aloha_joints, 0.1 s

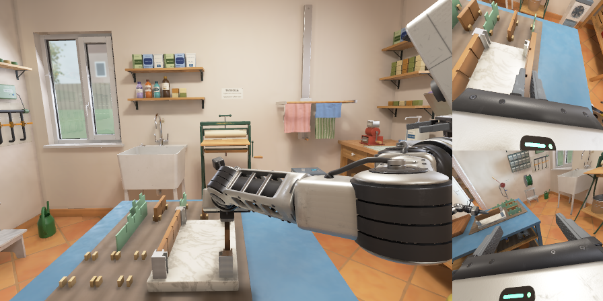R joints -3 66 42 143 -67 51 -5, 327 -182 322, 57 81 -17, 82 -57 0, 110. L joints 82 132 -91 115 -46 41 -56, 293 517 129, 77 -22 -60, -28 -96 -1, 12. Torso joints 377. Base. Camera -312 688 403, 95 -27 -17, -28 -96 -2
[1.428, 2.307, -1.586, 2.003, -0.805, 0.720, -0.975, 0.11, -0.060, 1.160, 0.736, 2.503, -1.165, 0.893, -0.084, 1.00, 0.377, 0.000, 0.000, 0.000]

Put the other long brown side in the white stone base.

[1.433, 2.304, -1.604, 2.002, -0.806, 0.710, -0.986, 0.00, -0.060, 1.159, 0.736, 2.503, -1.165, 0.893, -0.085, 1.00, 0.377, 0.000, 0.000, 0.000]
